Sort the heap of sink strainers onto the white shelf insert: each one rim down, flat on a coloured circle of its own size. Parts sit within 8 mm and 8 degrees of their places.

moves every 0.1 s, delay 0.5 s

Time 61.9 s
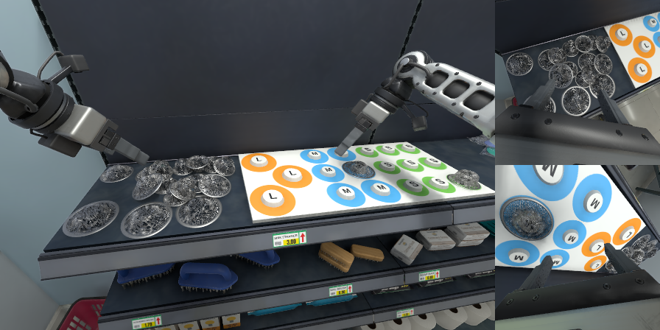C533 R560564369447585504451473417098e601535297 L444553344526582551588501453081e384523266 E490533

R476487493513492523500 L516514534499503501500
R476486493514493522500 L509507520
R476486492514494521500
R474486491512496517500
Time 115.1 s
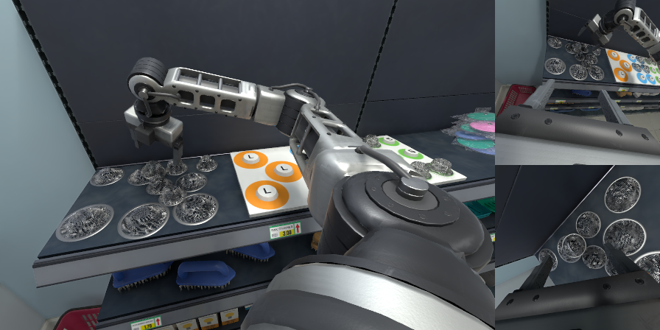C533 R438568369474589536591536478098e523535351 L430533277508557582599488499083e394527172 E442533

R496520508500500500500
R494521509
R493522509
R493521508
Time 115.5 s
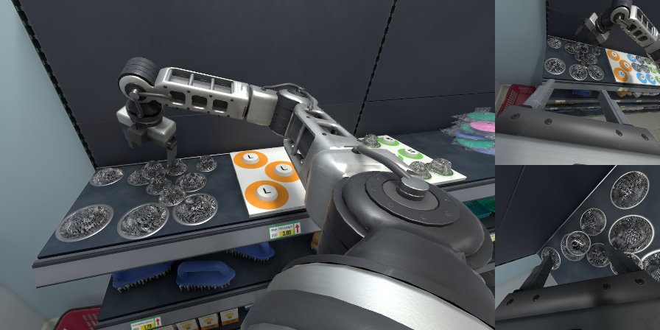C533 R437568369473589536590536478098e522535351 L430533277508557582599488499083e394527172 E442533

R495518507
R497513506
R498507503
hold
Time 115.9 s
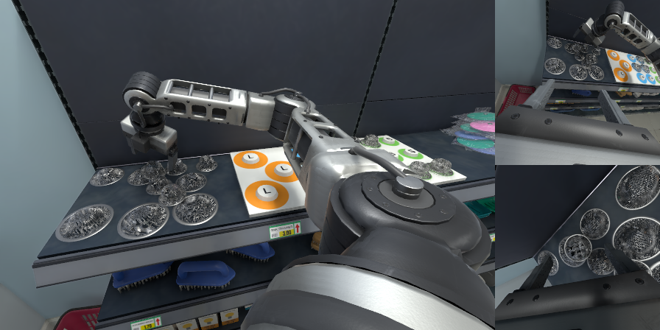C533 R435576372473589536591536478089e521538351 L430533277508557582599488499083e394527172 E442533

hold
hold
R500499500500500500478
hold
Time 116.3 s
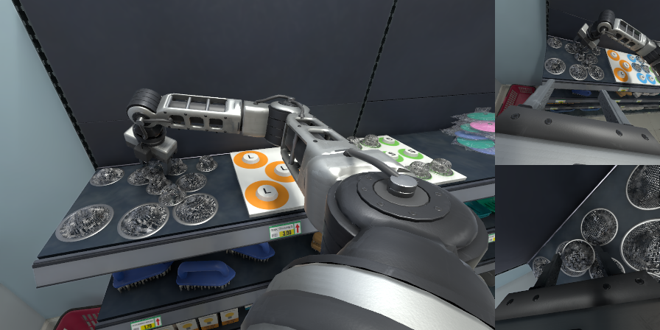C533 R433583375473589536591536478063e520540351 L430533277508557582599488499083e394527172 E442533

R500500500
hold
hold
hold
R502486500
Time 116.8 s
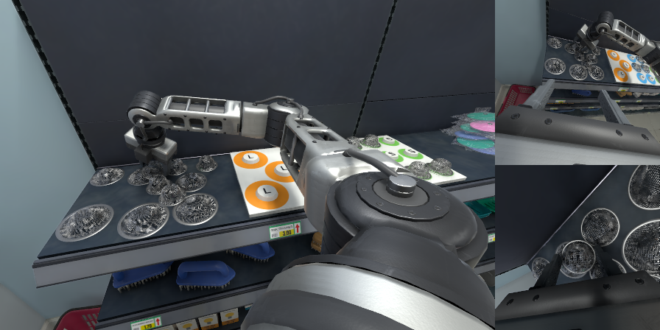C533 R433583375473589536591536478050e520540351 L430533277508557582599488499083e394527172 E442533

R507472501
R525467503
R545472506500501499500
R558482508499502499500
R563493508498503498500
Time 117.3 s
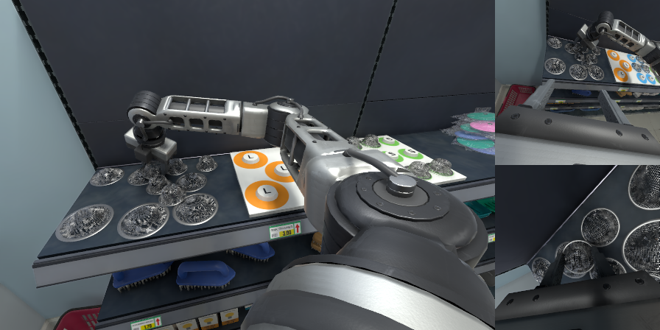C533 R434581375473589536591536478049e520539351 L430533277508557582599488499083e394527172 E442533

R565500508498504497500
R566502508497505496500
R566502508497506495500
R566501508497507495500
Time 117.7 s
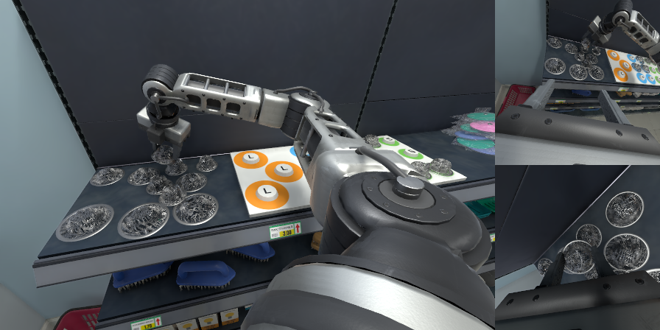C533 R450569377474589536590536477049e534536351 L430533277508557582599488499083e393527172 E442533

R566501508497507496500
R566501508497506496500e541498475
R565501508498506495500e536500474
R565502508498506495500e532501473
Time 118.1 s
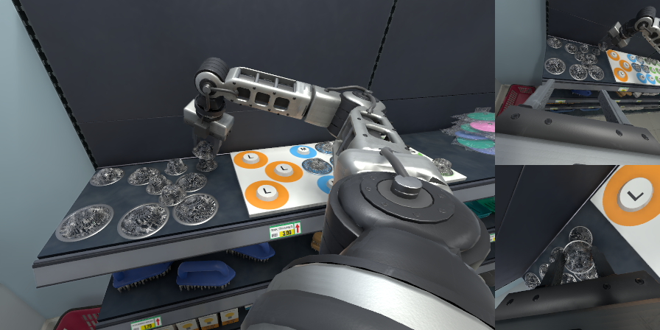C533 R478569380481592535590530469049e557534345 L430533277508557582599488499083e394527172 E442533

R565502508498506495500e530500472
R566501508498507496500e526500472
R566501508498507496500e523500473
R566501508498507495500
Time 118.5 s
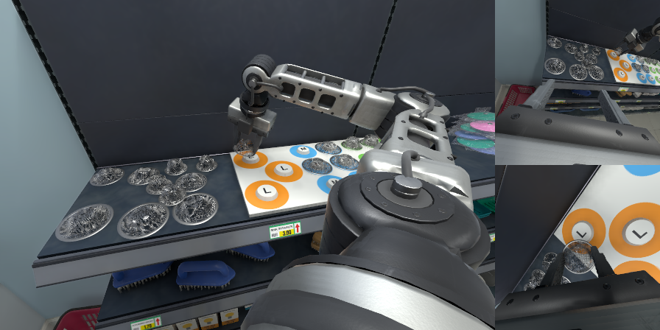C533 R506569384490594532588524460049e575533334 L430533277508557582599488499083e393527172 E442533

R565501508499506495500
R565501508499506495500
R565500508499507495500e510499483
R565500508499507495500e507501488
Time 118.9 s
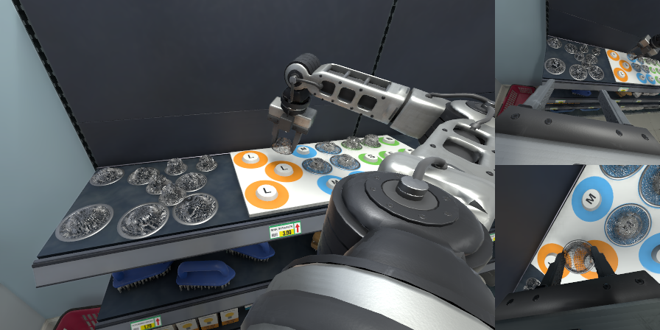C533 R534570387498595530585517451049e586533321 L430533277508557582599488499083e394527172 E442533

R566501508499506495500
R566501508499506495500
R565501508499506496500
R565501508500505496500e500499500
